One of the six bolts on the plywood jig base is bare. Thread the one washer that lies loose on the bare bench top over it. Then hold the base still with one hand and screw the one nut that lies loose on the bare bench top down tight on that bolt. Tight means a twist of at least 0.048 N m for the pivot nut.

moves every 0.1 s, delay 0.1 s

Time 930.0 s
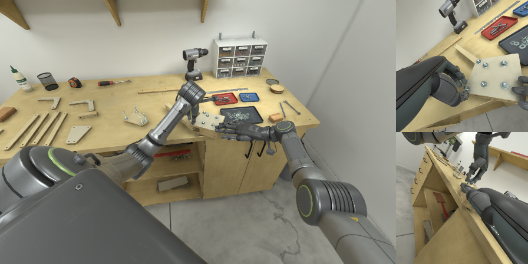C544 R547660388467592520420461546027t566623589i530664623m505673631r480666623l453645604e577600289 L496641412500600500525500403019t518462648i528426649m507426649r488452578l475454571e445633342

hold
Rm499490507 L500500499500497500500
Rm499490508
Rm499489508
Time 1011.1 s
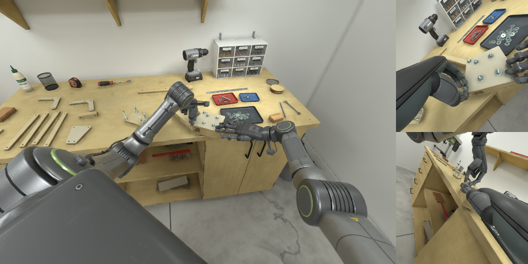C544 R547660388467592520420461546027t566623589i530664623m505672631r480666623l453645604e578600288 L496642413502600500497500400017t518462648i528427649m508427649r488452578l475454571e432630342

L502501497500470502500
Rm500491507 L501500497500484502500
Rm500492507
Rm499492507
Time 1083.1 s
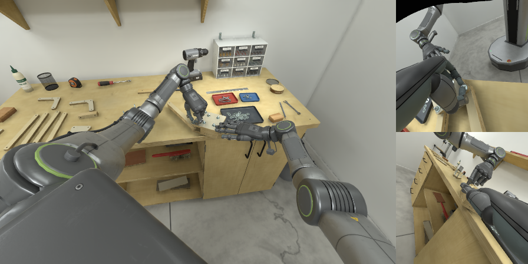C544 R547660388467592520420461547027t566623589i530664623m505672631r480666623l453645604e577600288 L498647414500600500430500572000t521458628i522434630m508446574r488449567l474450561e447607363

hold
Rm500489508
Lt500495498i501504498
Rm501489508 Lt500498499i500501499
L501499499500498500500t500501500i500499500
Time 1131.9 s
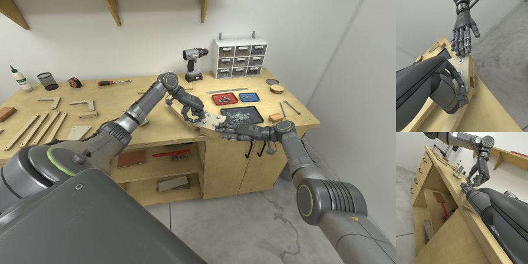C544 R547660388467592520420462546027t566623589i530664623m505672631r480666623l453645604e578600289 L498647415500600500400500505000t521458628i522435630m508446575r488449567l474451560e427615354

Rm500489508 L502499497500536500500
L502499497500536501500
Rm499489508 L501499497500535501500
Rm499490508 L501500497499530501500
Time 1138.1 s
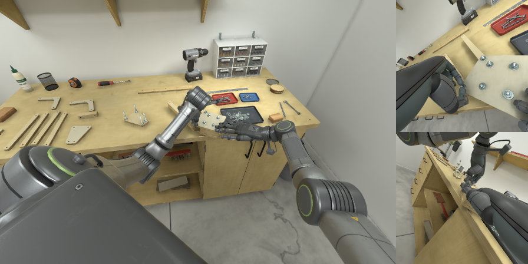C544 R547660388467592520420462546027t566623589i530664623m505672631r480666623l453645604e577600289 L497648414500600500541500409000t520458629i522434631m508448588r488452579l474454571e451636339

Lt501496497i501505497m500500499r500500499l501500499
Rm500489508 Lm500500498r500500498l501499498
Rm501490508 Li501507497m500500497r500499497
Rm501491508 Lt500496498m500500497r500499497l500499498
Rm501491507 Lt500494498i501507497m500500497r500499497l500500498
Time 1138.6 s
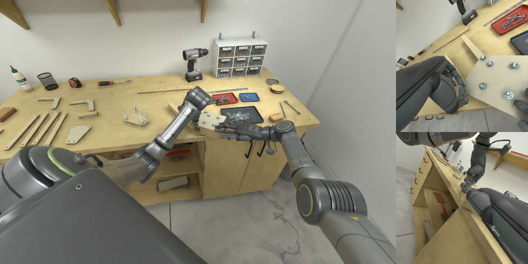C544 R547660388467592520420462546027t566623589i530664623m505672631r480666623l453645604e577599289 L497648414500600500541500409000t521458628i522434630m508448586r489452576l475453569e451636339

Rm501491508 Lm500500497l500500498
Rm500489508 Lt501493497i502508496r499500498l500500498
hold
Lt501492496i502509495m500500498r500500498
Rm500489508
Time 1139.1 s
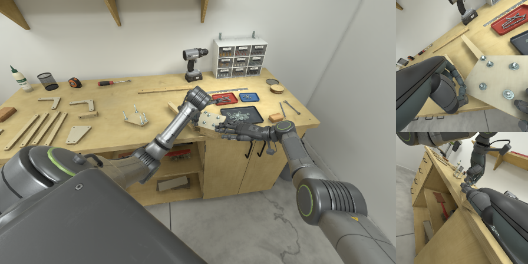C544 R547660388467592520420461546027t566623589i530664623m505672631r480666623l453645604e578600289 L496648414500600500541500409000t521458628i523434630m508448582r488452573l474453566e451636339

Rm501490508 L501499499500506500500t500490495i501510494r500499498l501499498
L501499499500513500500
Rm501491507 L501499499500519500500t501489495i502511494m500500499
L500499500500522500500
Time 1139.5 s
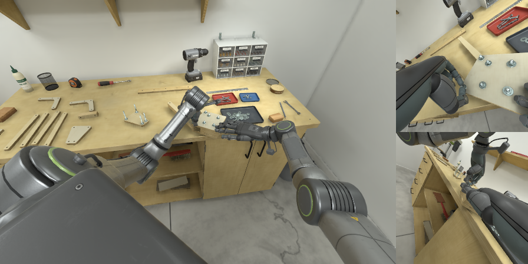C544 R547660388467592520420461546027t566623589i530664623m505672631r480666623l453645604e577600289 L497648414500600500532500405000t521458628i522434630m508448581r488451571l475452564e450636339

L501500500500523500500t501488494i503512493m500499498r500499499l500500499
L501500500500523500500
L501500500500523500500t501487493i501513492m500500498r500499498l500500499
L501500499500523500500t501486492
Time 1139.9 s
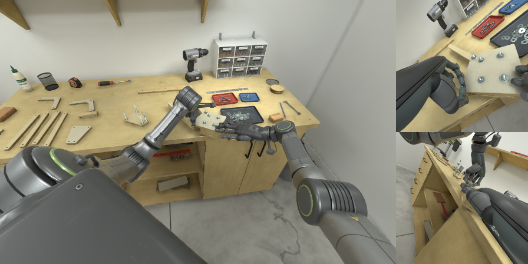C544 R547660388467592520420462547027t566623589i530664623m505672631r480666623l453645604e578600289 L497647415500600500506500400000t521458629i527435630m508447579r488450570l474452564e441635340

L500500500500524500500
L499500499500523499500t503484492i502515491m500499499r500500499l500499499
L499500499500518499500
L499500499t502482491i503516490m500499498r500499498l500499499
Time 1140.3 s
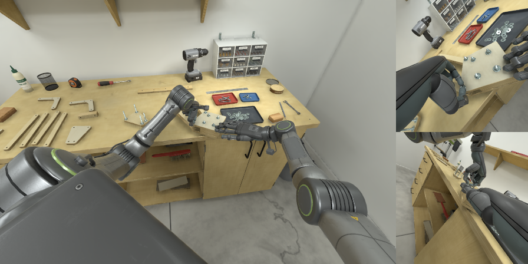C544 R547660388467592520420462546027t566623589i530664623m505672631r480666623l453645604e577599289 L497647415500600500478500403000t521459629i522434631m508447577r488450569l474451563e433632341

hold
Rm500491508 Lt502481490i504517489l500500499
hold
Rm500490508
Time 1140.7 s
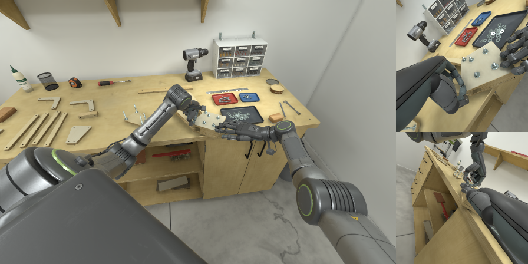C544 R547660388467592520420462546027t566623589i530664623m505673631r480666623l453645604e577599289 L497647415500600500472500404001t521459629i522434631m508446576r488449567l474450561e429631341

L499500499t501488494i503512493
Rm499490507 Lt500497499i500503499
Lt500501500i499500500
Rm500490508 Li498499500
Rm500489508 Lt500502500i500498500
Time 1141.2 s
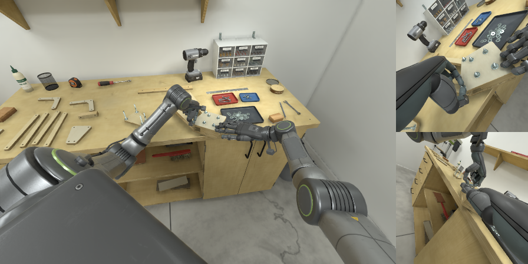C544 R547660388467592520420462546027t566623589i530664623m505672631r480666623l453645604e578600289 L497647415500600500472500404001t521459629i522434631m508446576r488449567l474451561e429631341

Rm500489508 L499500499t500502500
Lt500504500i499495500
Rm501490508 Lt500506499i499491499m500501505r500501502l500501502
Rm501491507 Lm500502508r500504504l501503504
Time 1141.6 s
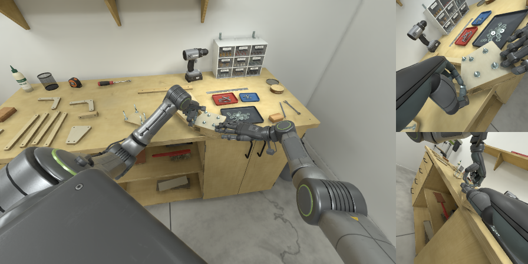C544 R547660388467592520420462546027t566623589i530664623m505672631r480666623l453645604e578599289 L497648415500600500472500404005t521461629i522431631m508446576r488449567l474451561e429631341

Rm501492507 Lt500502499i500496499m499502509r500502507l501502506
Rm501492507 Lt499499500m499500507l501501503
Rm501492507 Lr500500503l501500502
Rm500491508 Lm500500503r500500502l500500502
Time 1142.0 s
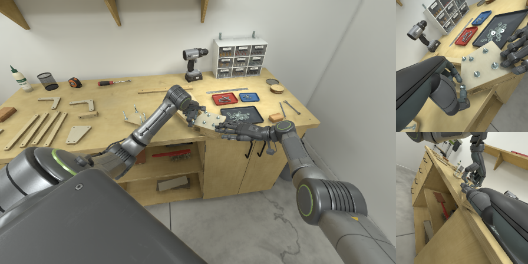C544 R547660388467592520420462546027t566623589i530664623m505673630r480666623l453645604e577600289 L497648415500600500472500404011t521465628i521424630m507449585r489452574l474453567e429631341

Rm500490508 Lt500499500i500501500r500500502l500500502
Lm500500501r500500502l500500502
Rm499490508 Lr500500503l501500502
hold
L500499499500495500500l501500502
Rm499491507 L500499499500488500500l500500501
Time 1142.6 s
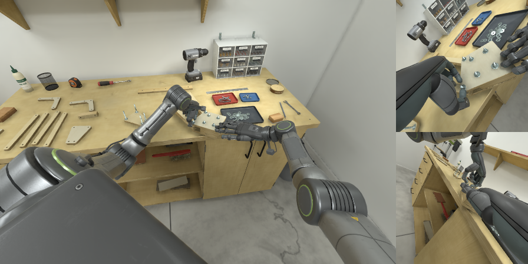C544 R547660388467592520420462546027t566623589i530664623m505673631r480666623l453645604e578600289 L497648415500600500472500404010t521464628i521424630m507448588r489452578l475453570e429631341

L500499498500478500500
Rm500491507 L500499498500469500500
L499499498500463501500
L499499498500461501500
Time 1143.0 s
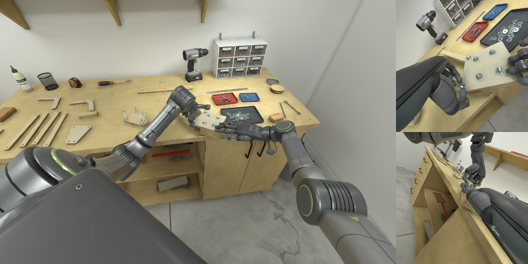C544 R547660388467592520420462546027t566623589i530664623m505673631r480666623l453645604e578600289 L497648415501600500494500400009t521464628i521424630m507448588r489452579l475453571e436633340

Rm501491507 L500498497500466501500
L500499497500474501500
L500499498501484501500
Rm500490508
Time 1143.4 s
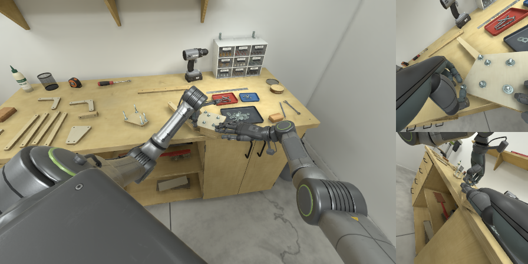C544 R547660388467592520420462546027t566623589i530664623m505673631r480666623l453645604e577600289 L496648414501600500534499406009t521464628i521424630m507448588r489452579l475453571e448636339

hold
Rm500489508 L500498499
hold
Rm499489508
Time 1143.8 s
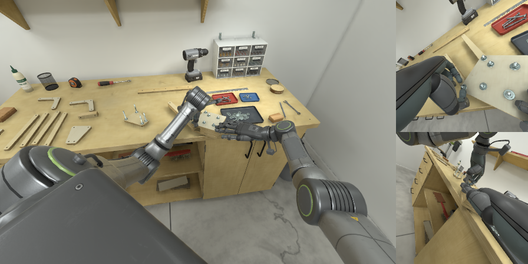C544 R547660388467592520420462546027t566623589i530664623m505672631r480666623l453645604e577600289 L496648414500600500541500409009t521464628i521424630m507448588r489452579l475453571e451636339

Lt500498500i500503500
Lt500496500i500505500
Li500506500
Lt500497500i501506500
Rm500490508 Li501506500
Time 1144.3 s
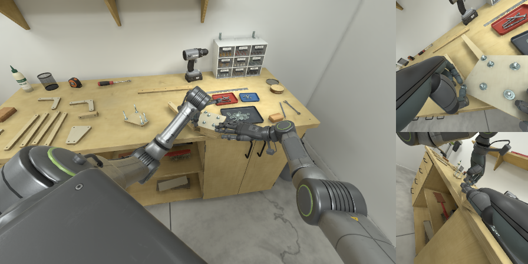C544 R547660388467592520420462546027t566623589i530664623m505672631r480666623l453645604e577600289 L496648414500600500541500409004t521460628i521429630m507448588r489452579l475453571e451636339

Rm501490508 Lt500498500i501506500
Lt500497500i501506500
Rm501489508 Lt500500499i500502498
Lt500497498i500504497m500500499r500500499l500500499
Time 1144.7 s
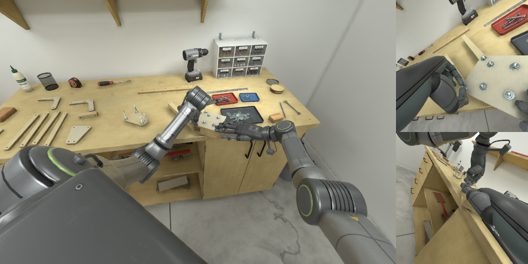C544 R547660388467592520420462546027t566623589i530664623m505672631r480666623l453645604e577600289 L496647414500600500541500409000t521459629i522435631m507448588r489452579l475453571e451636339

Lt501495498i501505497m500500497r500500497l500500498
Rm501490508 Li501506498l500500497
Lt501494498i501506497m500500497r500500497l501499497
Rm500491507 Lt501494497i501507496m500500497r499500497
Lt501493497l500499498
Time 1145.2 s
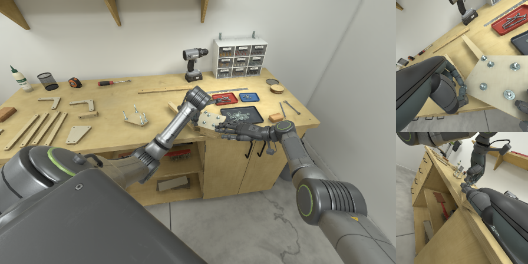C544 R547660388467592520420462546027t566623589i530664623m505672631r480666623l453645604e577600289 L496647414500600500541500409000t521458628i522435630m507448585r489452575l475453568e451636339

hold
Lt501492496i502509495m500500498r500499498l500500499
Rm499491507
Lt501490496i502510495m500500498l501500499
hold
L501500499500506500500t501489495i501511494m500499498r500500499l501500498
Rm500491507 L501500499500513500500
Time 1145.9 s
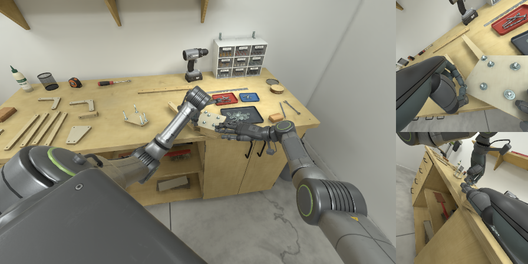C544 R547660388467592520420462546027t566623589i530664623m504672631r480666623l453645604e577600289 L496647414500600500540500408000t521458629i523435631m507448581r488451572l475452565e451636339

Rm501491507 L501500500500519500500t501488494i502512493r500499498l500499499
L500500499500522500500
Rm502491507 L501500500500523500500t501487493i503513492m500500499l500499499
Rm502492507 L501500500500524500500
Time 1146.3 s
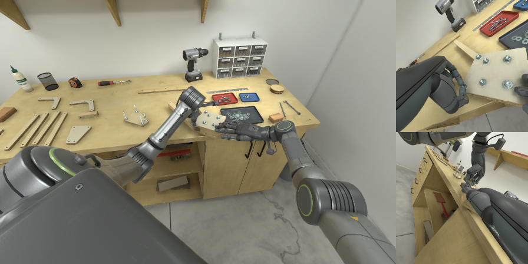C544 R547660388467592520420462546027t566623589i530664623m505672630r480666623l453645604e578599289 L496647415500600500519500402000t522458628i523435631m507447579r488450570l474451564e445635339

Rm502492507 L501500500500524500500t500486492i502514491m500500498r500500498
L501500500500524500500
Rm501490508 L502500500500523499500t500485491i502515490r500499498l500500499
Rm501489509 L501501499500523499500
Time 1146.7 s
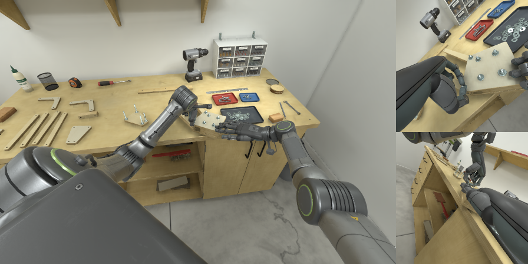C544 R547660388467592520420462547028t566623589i530664623m506673630r480666623l453645604e578599289 L496647415499600500491500400000t522459629i526435630m508447577r488450569l474451563e436633340

Rm500489509 L500500499500518499500t501482490i500516490m500499499l500500499
L499500499
Rm499490508 L499500499500504500500
Lm500500498r499499499l501499499
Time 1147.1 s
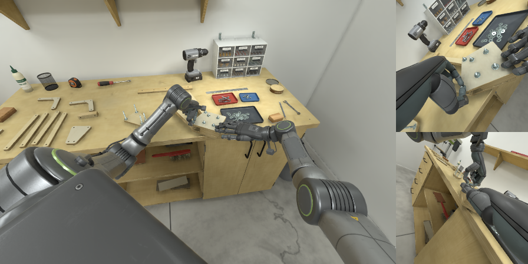C544 R547660388467592520420462546027t566623589i530664623m506673631r480666623l453645604e577599289 L497647415500600500473500404001t521459629i522435631m508446576r488449568l474451562e429631341

Rm498490508
hold
Lt501487493i502512493
Lt500497499i500503499m500500501
Rm500490507 Lt500501500i500499500l500501500
Rm500491507
Rm501490507 Lt500502500i500499500
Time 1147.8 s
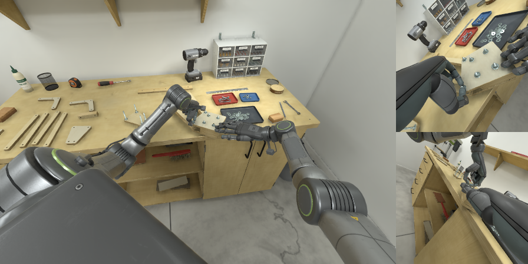C544 R547660388467592520420462546027t566623589i530664623m504672631r480666623l453645604e577599289 L497647415500600500472500404001t521459629i522434631m508446575r488449567l474450561e429631341

Rm502489509 Lt500502500i500498500
Lt500504500i499496500
Rm502489508 L500499499t500506499i499490499m500501505r500501502l500500503
Li499492499m500502508r501504505l501501504
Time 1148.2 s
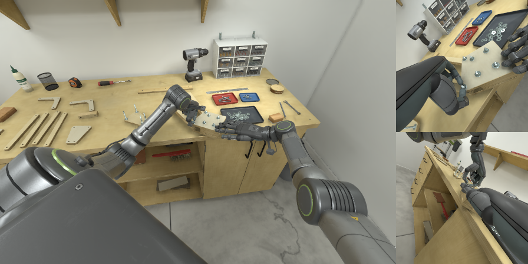C544 R547660388467592520420461546027t566623589i530664623m505672631r480666623l453645604e578599289 L496648415500600500472500404006t521462629i521430631m508446576r488449567l474451561e429631341

Lt500501500m500502509r501503508l502503504
Rm500490508 Li500499500m500500507l501501504
Lt500498500i500501500m500500505r500500504l500500504
Rm499491507 Li500501500r500500503l500500504
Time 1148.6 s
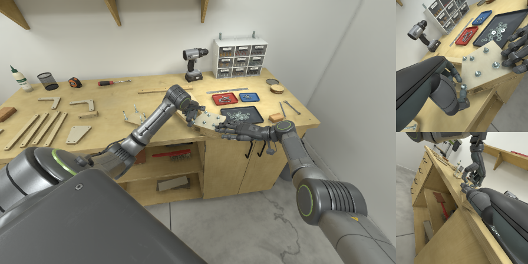C544 R547660388467592520420462546027t566623589i530664623m506672631r480666623l453645604e578600289 L497648415500600500472500404011t521465628i521424630m508448586r489452575l474453567e429631341

Ll500500502
Rm498490508 Lr500500502l501500502
Ll501500501
hold
R500500496 L501497499l500501501
R500497496499500499500m500489509 L501493499
R500493496m501489509 L500488499
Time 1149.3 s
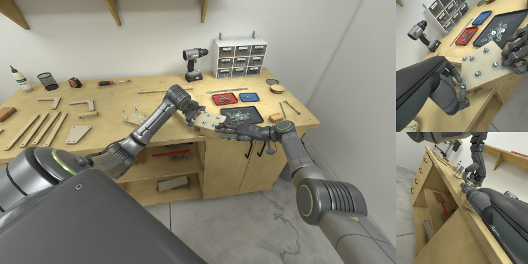C544 R547660388467592520420462546027t566623589i530664623m504672631r480666623l453645604e578600289 L497647415500600500472500404009t521464628i521424630m508449588r489452578l475453571e429631341

R500489495500501501500 L500482499
R503486492m502493505 L501479498
R507483487501500502500m502499500 L503477498
R515484479501500502500m501506495 L506480498
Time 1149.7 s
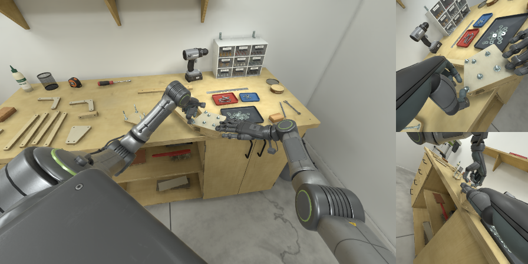C544 R547657387466592520421461546023t566623589i530664623m505664638r480666623l453645604e577604286 L497643415500600500472500404009t521464628i521424630m508449588r489452578l475454571e429628343

R523486470m499507494 L511483499500501500500
R530490463 L516487499500502500500
R535490458 L521491499500503500500
R539490454 L525494499500504500500
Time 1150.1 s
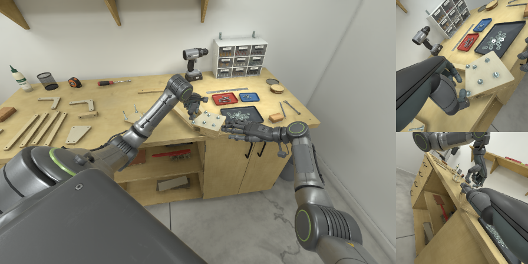C544 R554652379465591521421459546026t567623589i530664623m506670632r480666623l453645604e579617277 L500637415500600500472500404009t521464628i521424630m508449588r489452578l475454571e432626346

R541490452 L528496499500504500500
R542490451 L529496499
R542489451 L529496499500503500500
R541489452 L529497499500503500500
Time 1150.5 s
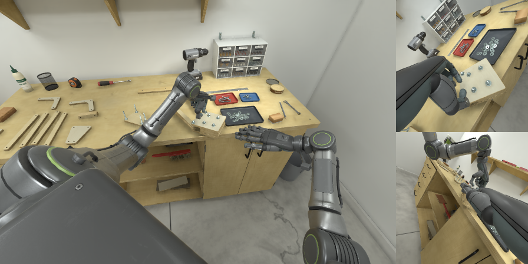C544 R568649364465591522422459546026t566623589i530664623m505670632r480666623l453645604e585628266 L509635415500600500467500405009t521464628i521424630m508449588r489452578l475454571e441627347

R538490455 L529497499501504500500
R534492460 L528497499501504500500
R527493468 L526497499501503500500
R520494476 L523497499500503500500
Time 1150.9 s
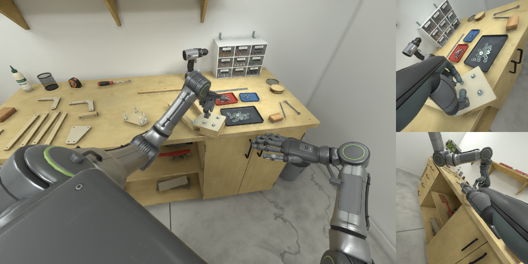C544 R581646349465591522422459546026t566623589i530664623m505670632r480666623l453645604e593634256 L518635415500600500463500407009t521464628i521424630m508449588r489452578l475454571e452628348

R511496486 L519497499
L513498499
L507498499
hold
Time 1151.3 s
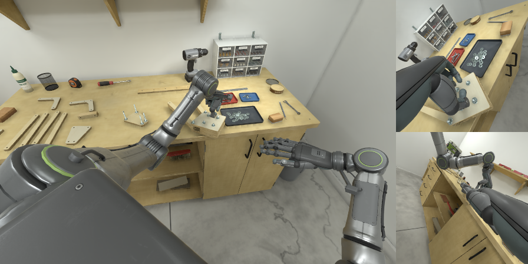C544 R586645343465591521422459546026t566623589i530664623m505670632r480666623l453645604e597635252 L525634416500600500461500408009t521464628i521424630m508449588r489452578l475454571e459627348

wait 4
R501499498 L500498498
hold
R501499498
hold
